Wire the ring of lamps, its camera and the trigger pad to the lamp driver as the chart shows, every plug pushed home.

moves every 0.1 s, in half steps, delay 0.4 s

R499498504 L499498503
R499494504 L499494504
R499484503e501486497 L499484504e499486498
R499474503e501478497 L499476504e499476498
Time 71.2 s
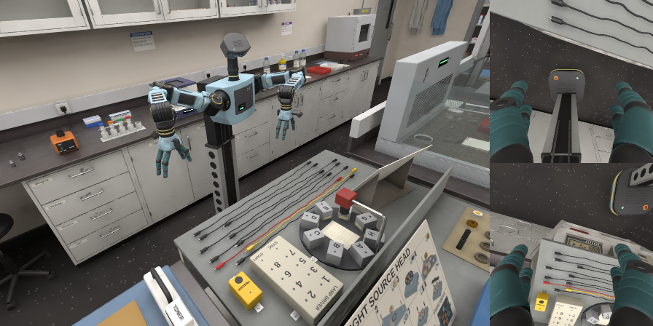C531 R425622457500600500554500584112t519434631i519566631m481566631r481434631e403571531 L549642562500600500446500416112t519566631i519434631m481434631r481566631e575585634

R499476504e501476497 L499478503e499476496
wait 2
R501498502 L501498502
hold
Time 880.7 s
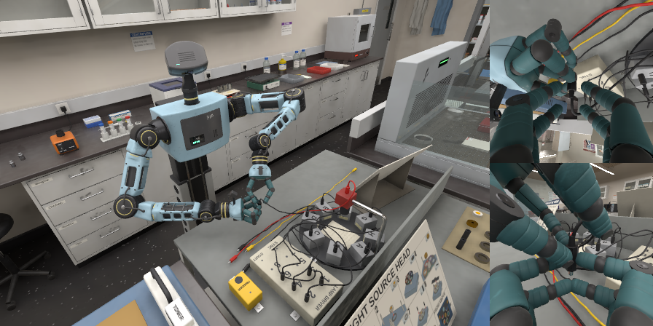C531 R511661431600500500500500400007t519489607i519512607m481505607r481495607e380652435 L507649429495576435600507500023t519520631i519480631m481480631r481520631e552587526

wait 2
Lr500501500
Lt500496500i500504500m500503500r500497500
Lt500495500i500505500m500505500r500495500
Lt500495500i500505500
Lt500495500i500505500m500505500r500495500
Lt500495500i500505500m500505500r500495500
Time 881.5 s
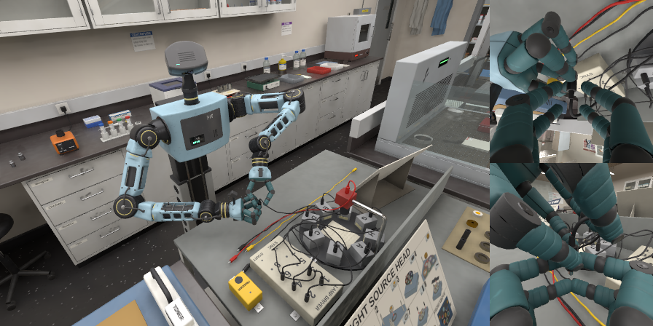C531 R511661431600500500500500400007t519489607i519512607m481505607r481495607e379652435 L507650428495576435600506500023t519520631i519480631m481480631r481520631e552587524

Lt500495500i500505500m500505500r500495500
Lt500500499i500500499m500505500r500495500
Li500500499m500505500r500495500
L499500503m500505500r500495500
Lm500505500r500495500
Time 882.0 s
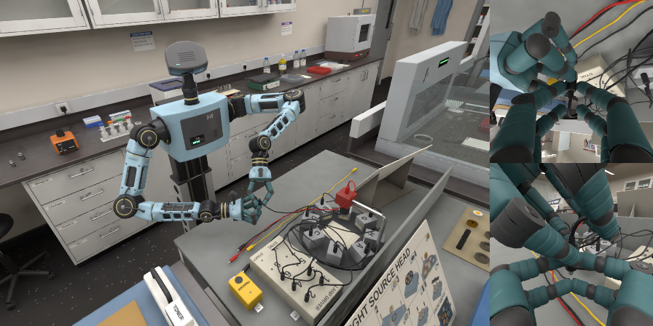C531 R511661431600500500500500400007t519489607i519512607m481505607r481495607e379652435 L507650428495576435600506500011t519513631i519486631m481486631r481514631e552587524

Lm500505500r500495500
Lt500501501m500505500r500494500
Lm500506500r500493500
Lt500497499i500506498m500507497r500493497
Lt500485493i500522490m500523486r500476486
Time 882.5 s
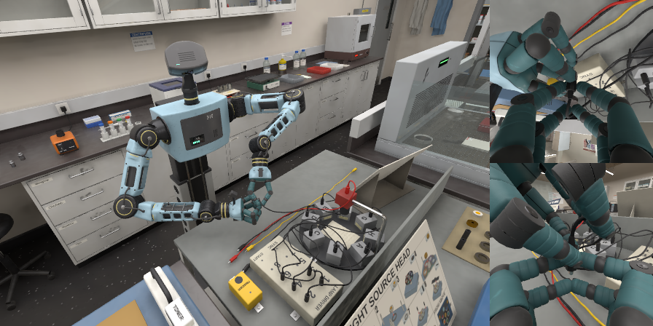C531 R511661431600500500500500400007t519488607i519512607m481505607r481495607e379652435 L507650428495576435600506500012t519514631i519486631m481493631r481507632e552587524

Lt500476487i500535479m500536473r500464473
Lt500473485i500539473m500540467r500460466
Lt500474485i500538473
hold
Lr500461467
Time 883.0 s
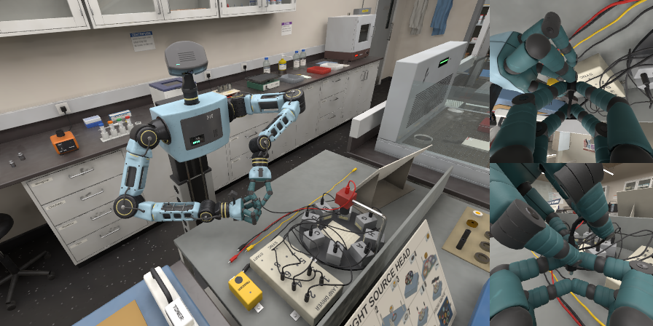C531 R511660431600500500500500400007t519488607i519512607m481505607r481495607e380652435 L507650428495576435600506500008t519512630i519488631m481495632r481506632e552587524

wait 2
Rt500504498i500493496m500494496r500506496
Rt500501499i500499499m500499499r500501499
Rt500498500i500502500m500502500r500498500
Rt500496500i500504500m500504500r500496500
Rt500493500i500507500m500510500r500490500
Rt500492501i500507501m500511501r500490501
Rt500496501i500503501r500492501
Rt500500501m500505501r500495501
hold
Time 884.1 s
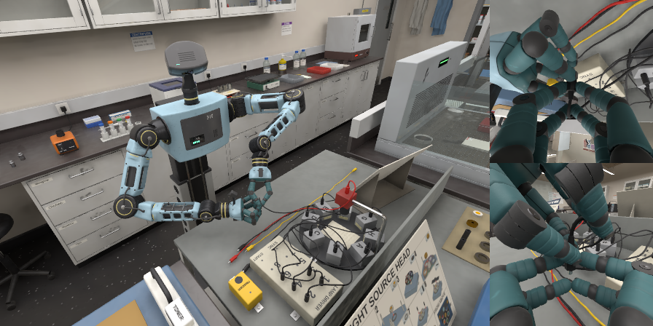C531 R511661431600500500500500400013t519485608i519515608m481508607r481491607e379652435 L507650428495576435600506500006t519511630i519489630m481496632r481505632e552587524

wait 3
R499500503 L499498503
R499504503 L499494503
R496510501 L499488503
R490514501 L499484503
R482516502 L498484501
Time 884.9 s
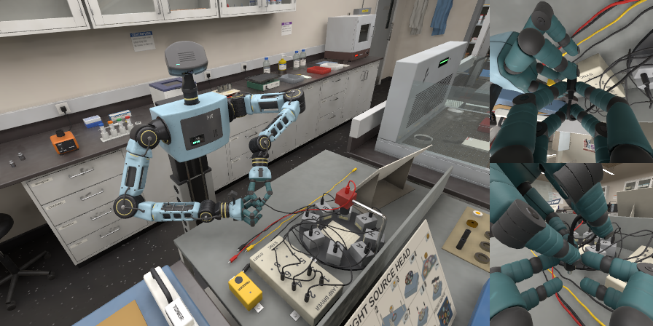C531 R511661431600500500500500400022t519481609i519519609m481518609r481481609e379652435 L507650428495576435600506500006t519511630i519489630m481496632r481505632e552587524

R469512502 L498482501
R453506503 L498480501
R434500503 L499478503
R432496504 L507474508e499482509
R454496503 L526464521501500497500
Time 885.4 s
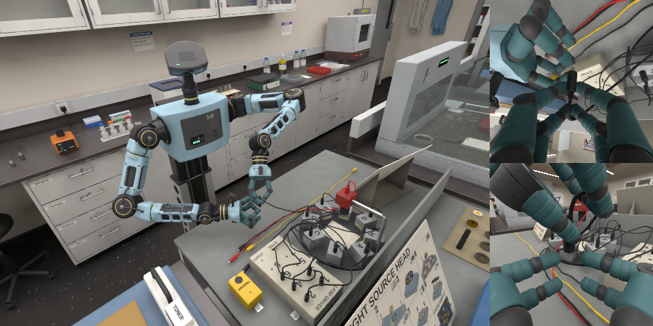C531 R509663431600500500500499400022t519481609i519519609m481518609r481481609e378652435 L507647428495576435600507500006t519511630i519489630m481496632r481505632e552586524

L543452532501502496500
L555444538502502493500
L558442541502502493500
L556440542500502494500
R499498503 L554438541498502494500
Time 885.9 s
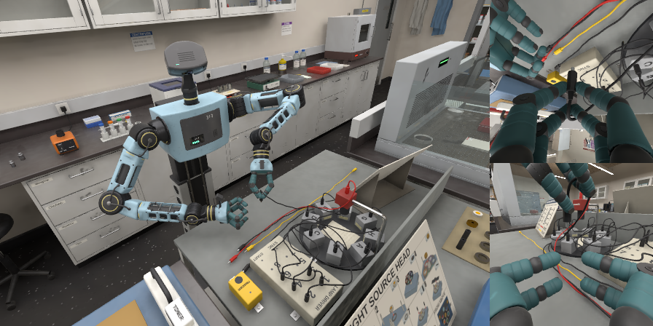C531 R496663430600500500500500400022t519481609i519519609m481519609r481481609e367647435 L510641430496576435600506500006t519511630i519489630m481496632r481505632e552583527

L551436538496504495500
L551434538495504497500
L550432536493504498500e498496568
L548430536491502499500
L548430536489502499500
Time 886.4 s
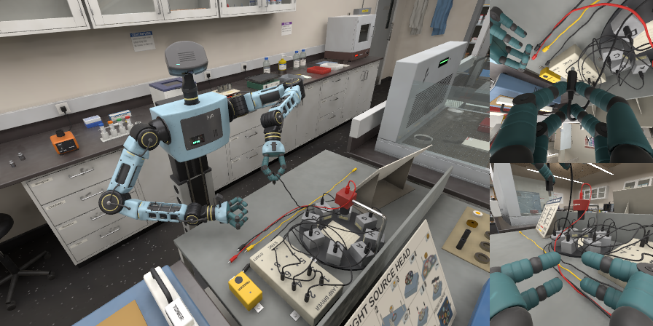C531 R497663431600500500500500400022t519481609i519519609m481519609r481481609e367646435 L524626440498576435600501498006t519511630i519489630m481496632r481505632e554579546

L546428537490504501500
L546428535490504501500
L545430533490504501500
L543430532492502501500
L541430528494502500500
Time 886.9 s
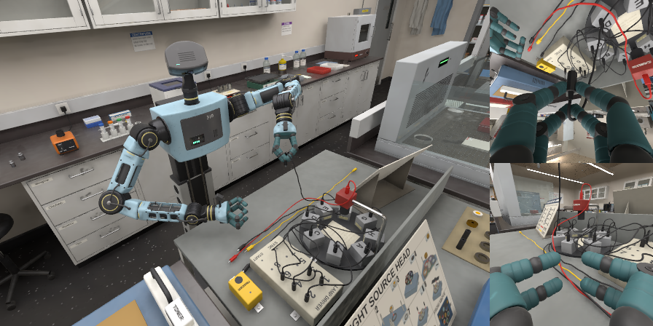C531 R497663431600500500500500400022t519481609i519519609m481519609r481481609e367647435 L534612447497572430600500496006t519511630i519489630m481496632r481505632e553579558

L536432524
L532432521497500499500
L529432518
L527432516e497482497
L525434517e496478495
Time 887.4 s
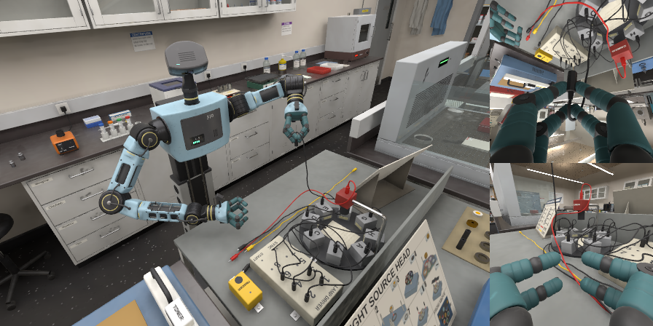C531 R497663431600500500500499400022t519481609i519519609m481519609r481481609e367647435 L544596454495567426600500493006t519511630i519489630m481496632r481505632e552582568

L522434516
L519436513
L514438510
L509440508
L504444505
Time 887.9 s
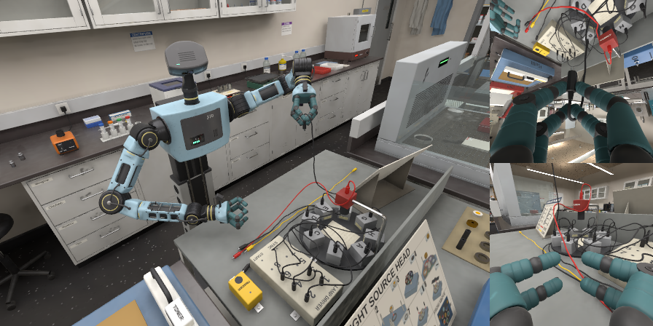C531 R497663431600500500500500400022t519481609i519519609m481519609r481481609e367647435 L551581458495566425600500493006t519511630i519489630m481496632r481505632e551579568

L501444504
L499446504
L499446503e492472484
L499454503
L499470503
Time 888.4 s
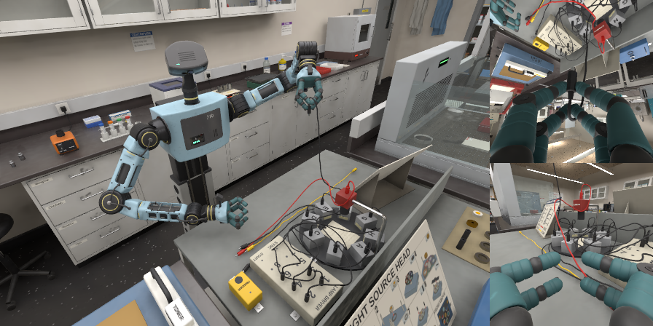C531 R497663431600500500500500400022t519481609i519519609m481519609r481481609e367646435 L554566460495567426600500493006t519511630i519489630m481496632r481505632e550573563

hold
hold
hold
hold
L496498501
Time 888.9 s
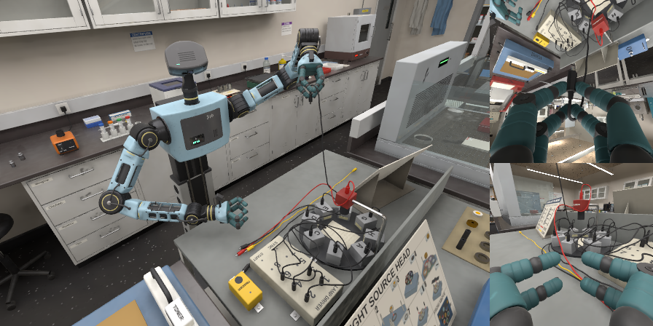C531 R497663431600500500500500400022t519481609i519519609m481519609r481481609e367647435 L555558460495567426600500493006t519511630i519489630m481496632r481505632e549569561

R496498499
hold
L497498503
R496500501
hold
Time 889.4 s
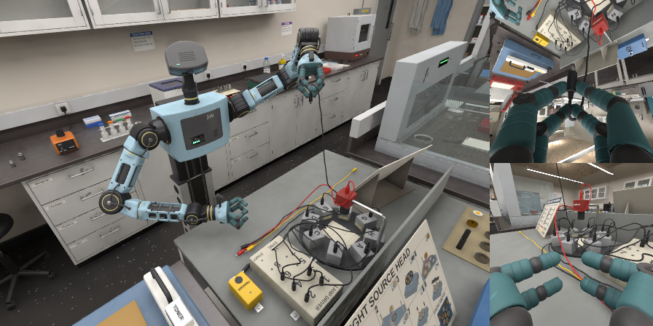C531 R497663431600500500500500400022t519481609i519519609m481518609r481481609e367646435 L555558460495566425600500493006t519511630i519489630m481496632r481505632e549569561

hold
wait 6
Re502494489
Re506486479
Re507480470
R498498501e507476466
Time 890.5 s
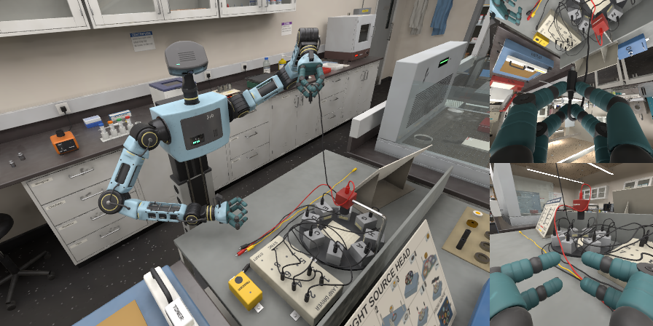C531 R496663431600500500500500400022t519481609i519519609m481519609r481481609e367646435 L555557461495566425600500493006t519511630i519489630m481496632r481505632e549569561

Re510472461 L496500501
R494502496498496507500 L484506484
R492506490495492516500 L469514458
R489508485491490524500 L455522437
R487508481488490527500 L448526429
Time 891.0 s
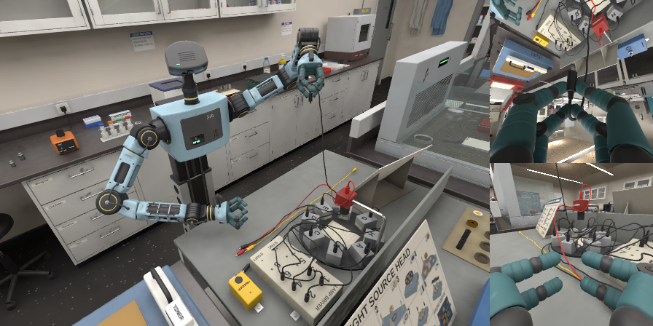C531 R496663431600500500500500400022t519481609i519519609m481519609r481481609e368642429 L554558461495566425600500493006t519511630i519489630m481496632r481505632e549569561

R487510481488488527500 L448528427e496484457
R489508485488488527500 L448526429e495482453
R489508485490488527500 L451526430e494484451
R489508485489488529500e506464473 L451526430e493486448
R488508483489488529500 L454530431e490486446
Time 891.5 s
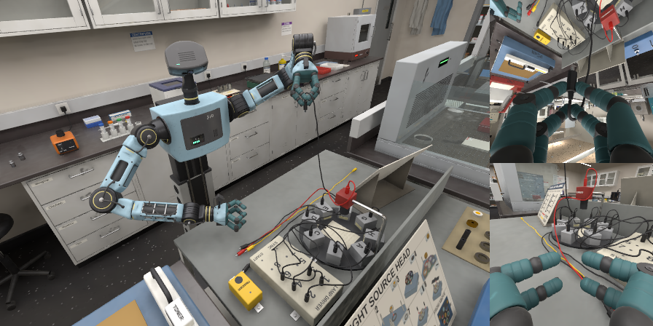C531 R495666428599515505506494400022t519481609i519519609m481519609r481481609e367637425 L547562449495567426600500493006t519511630i519489630m481496632r481505632e549567555

R488506483489488529500 L457532430500498500500
R489506485490488527500 L464538432502496499500
R489506485490488527500 L471546432504494501500
R490508482488488527500 L478552434506492500500
R490506482489490529500 L482556434508490499500
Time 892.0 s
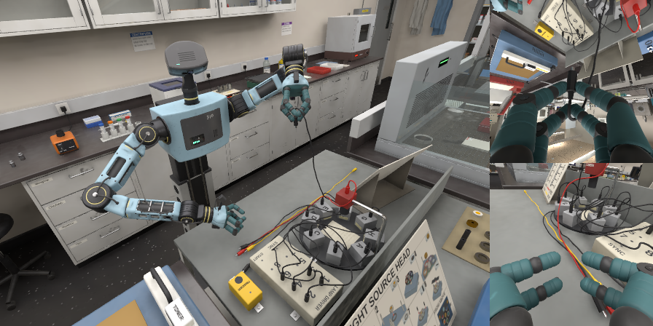C531 R492668424592537512518488402022t519481609i519519609m481519609r481481609e368628418 L537569432495567426600500493006t519511630i519489630m481496632r481505632e548563544

R490506484489490529500 L486558433508488499500
R490506484488490527500 L488560434508488499500e472500429
R490506482488488527500 L488562434508488499500e467504429
R490506482488488527500 L488560434508488499500e465508427
R490504484489488529500 L490562440508490499500e466516431
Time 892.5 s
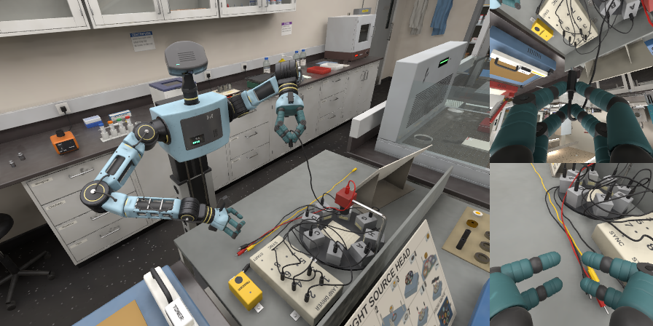C531 R490671419581557516529485406022t519481609i519519609m481519609r481481609e370624414 L532580416499571430600500499006t519511630i519489630m481496632r481505632e545562529

R490504484489488529500 L493566448506490500500
R492504484489488529500 L497572459504492499500
R492504484488490527500 L502576468
R493504485488490527500 L506582479
R492504484488490527500 L509586489500498500500e504534482
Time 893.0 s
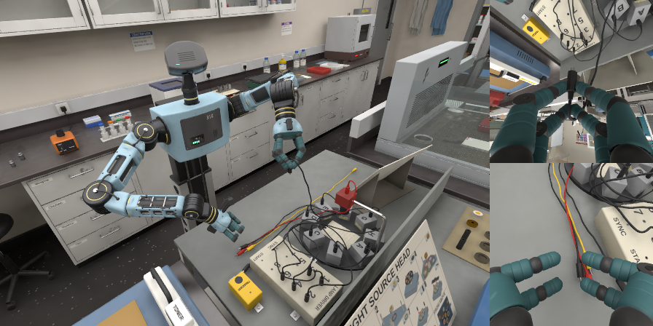C531 R487673415565574517542484411022t519481609i519519609m481519609r481481609e375622412 L529594401504576435600500507006t519511630i519489630m481496632r481505632e538563513

R492504484489488529500 L508588493e504532486
R492504484489488529500 L508588493500500500500e504534486
R492504484488488527500 L506586494
R492504484488490527500 L503582495
R492504484488490527500 L499576496
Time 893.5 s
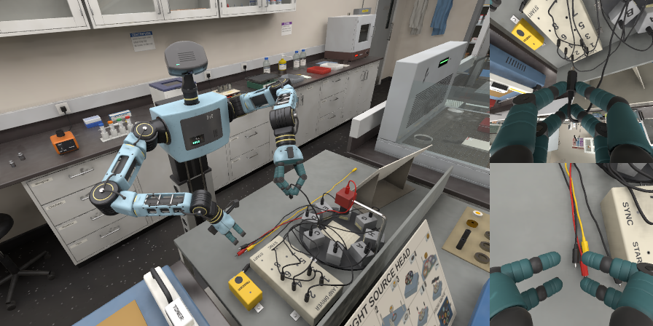C531 R485674410546587514553486416022t519481609i519519609m481519609r481481609e382621409 L530613394507577437599500510006t519511630i519489630m481496632r481505632e536570506

R492502484489490529500 L495570497
R492502484489488529500 L490566497
R493502485488488527500 L486564496e490524482
R493504485488488527500 L484562497
R495504485488490527500 L484558497
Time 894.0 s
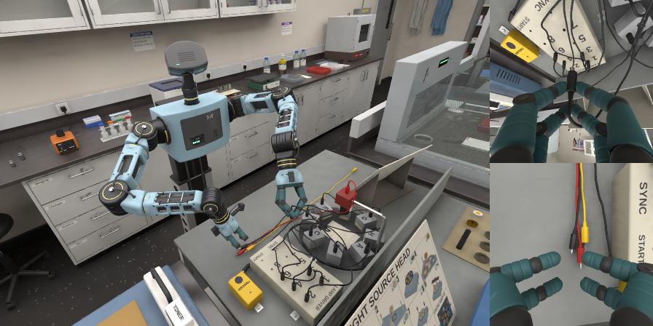C531 R483676406525596509562491422022t519481609i519519609m481519609r481481609e392619407 L531632392507577437599500510006t519511630i519489630m481496632r481505632e537578503

R496502489491492522500 L489544499
L494524502
R498498501
hold
hold
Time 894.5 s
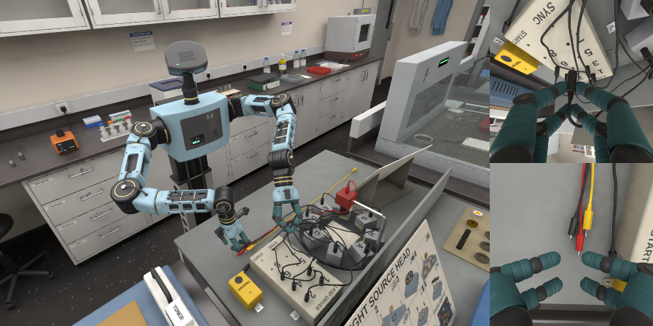C531 R481677402504600502570499429022t519481609i519519609m481519609r481481609e402617406 L528647390507577437599500510006t519511630i519489630m481496632r481505632e535584499

hold
hold
hold
R501500504 L502498506
hold
R501500504
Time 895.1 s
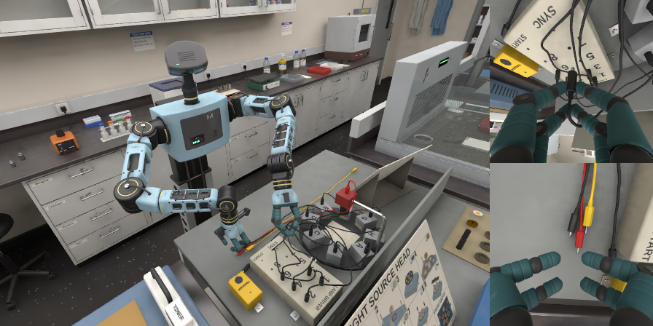C531 R481677401500600501571500430022t519481609i519519609m481519609r481481609e404617406 L528649390507577437599500510006t519511630i519489630m481496632r481505632e535585498

hold
hold
L491512492499500503500
L483528482500500506500
L480538477499500509500
L482540479498500507500
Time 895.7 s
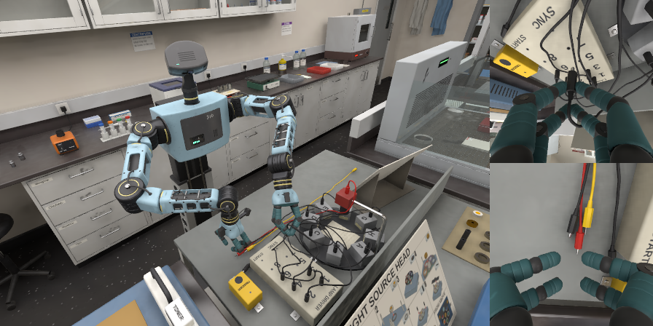C531 R481677401500600501571500430022t519481609i519519609m481519609r481481609e405617406 L528649390507577437599500510006t519511630i519489630m481496632r481505632e535585499

L489538485497500505500
L493538492
L499536496
L502534499
L506528500
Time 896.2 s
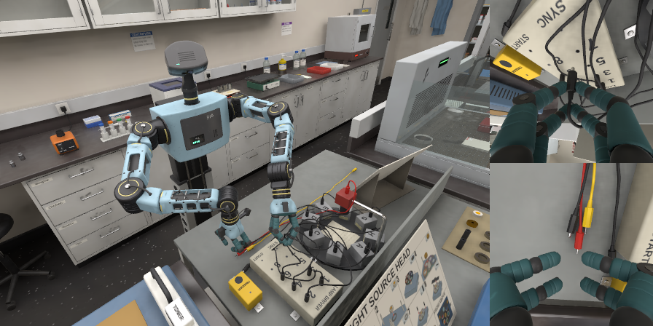C531 R481677401500600501571500430022t519481609i519519609m481519609r481481609e405617406 L525656386503577437599505510006t519511630i519489630m481496632r481505632e532591495

L508522504
L512512504
L515506506
L516502505
L516498505
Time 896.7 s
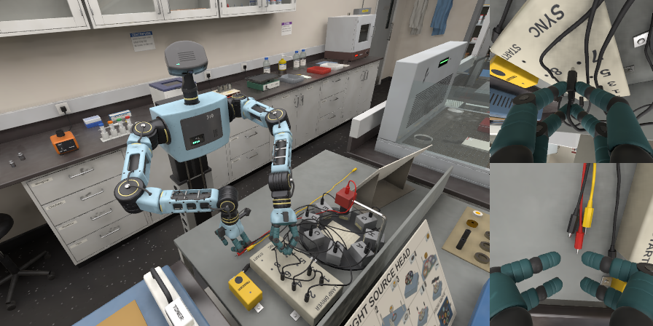C531 R481677401500600501571500430022t519481609i519519609m481519609r481481609e404617406 L526664384502577436599505510006t519511630i519489630m481496632r481505632e530598493

L515496506
L509496508
L501494508e501492502
L493490511
L485486511
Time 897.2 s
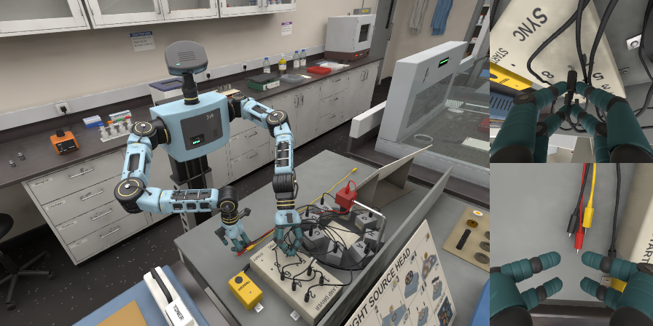C531 R481677401500600501571500430022t519481609i519519609m481519609r481481609e404617406 L529665384502577436599505510006t519511630i519489630m481496632r481505632e530600493

L483486512
L486488509
hold
hold
hold
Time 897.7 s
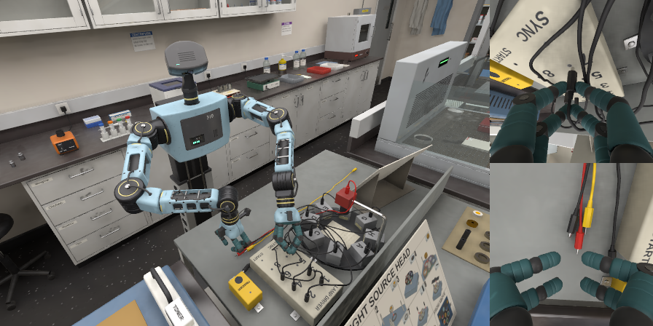C531 R481677401500600501571500430022t519481609i519519609m481519609r481481609e404617406 L528663386502577436599505510006t519511630i519489630m481496632r481505632e531597494

hold
hold
L497498505
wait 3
L501504504501500502500
L503510503501500504500
L503512501
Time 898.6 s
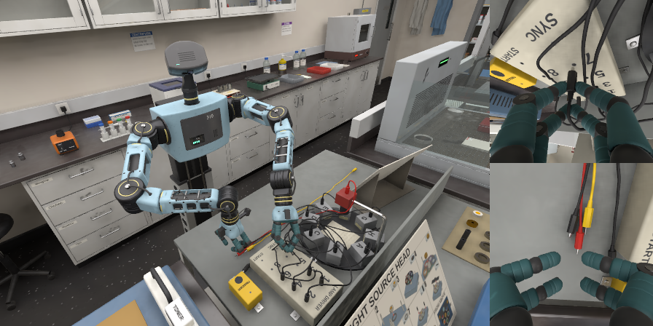C531 R481677401500600501571500430022t519481609i519519609m481519609r481481609e404617406 L527663386502577436599505510006t519511630i519489630m481496632r481505632e532596494

L501508497
L501506496
L501504496
L501506496
L501504496
L499506498
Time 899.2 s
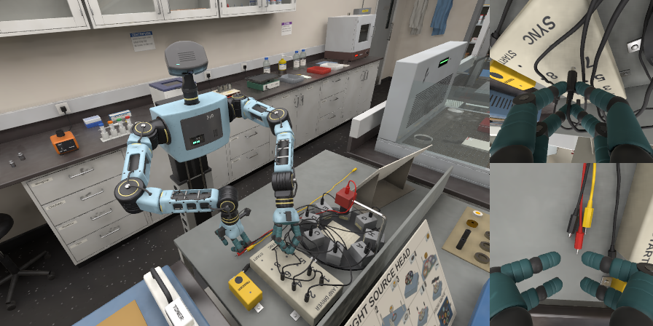C531 R481677401500600501571500430022t519481609i519519609m481519609r481481609e404617406 L527665386501578437599507510006t519511630i519489630m481496632r481505632e531598494

L499506503
L499508504
L500508506
L500510506
hold
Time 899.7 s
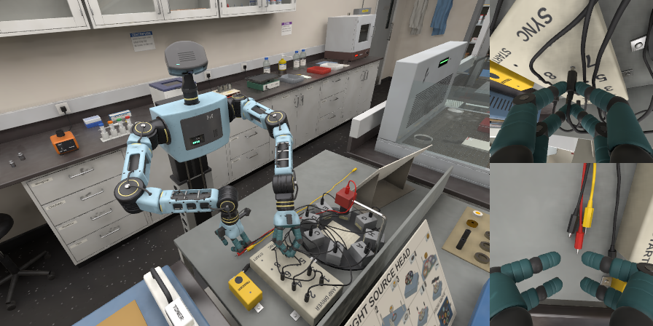C531 R481677401500600501571500430022t519481609i519519609m481519609r481481609e404617406 L528666384501578437599507510006t519511630i519489630m481496632r481505632e529600492

L499508504
hold
hold
L499512503
L501516502
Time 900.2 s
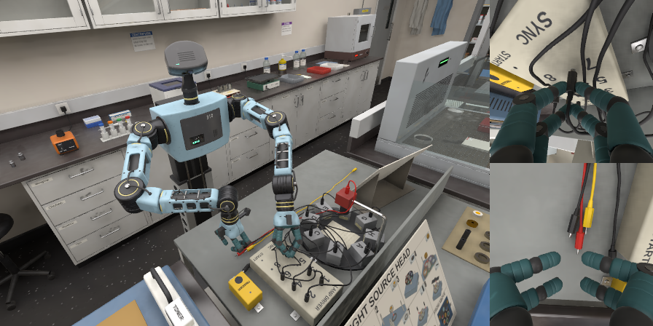C531 R481677401500600501571500430022t519481609i519519609m481519609r481481609e405617406 L528667384501577437599507510006t518511629i519489630m481496632r481505632e529601492

L501520502
L501522502
L500520500
hold
L499510503
L499506503
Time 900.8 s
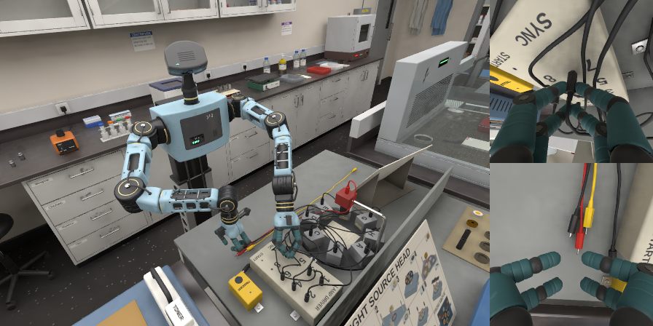C531 R481677402500600501571500430022t519481609i519519609m481519609r481481609e405617406 L528668384501577437599507510006t518511629i519488630m481496632r481505632e528602492

L499500504
L499496504
L499494504
hold
hold
